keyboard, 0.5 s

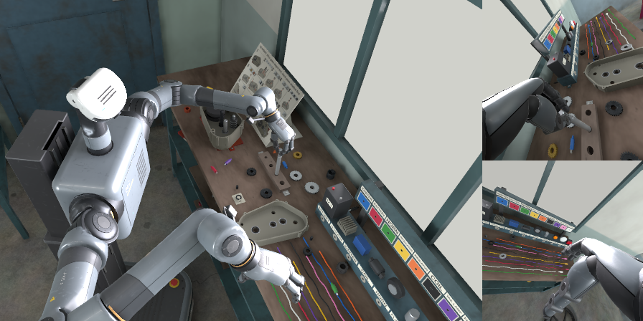R 103 854 400, 0 100 0, 100 0 -9, 96, tips 17 -13 122, 29 106 123, 6 107 125, -18 107 121. L 208 1141 1072, 4 100 -2, -81 4 59, 4, tips 16 -35 124, 24 -56 125, 6 -55 125, -13 -40 60. Base. Camera 1303, 4 75 66, 100 -5 0

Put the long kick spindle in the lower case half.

L> a69 r47 w55 x4 thumb 0 -6 -3 index 0 3 -1 middle 0 3 -1 ring 0 -1 -2
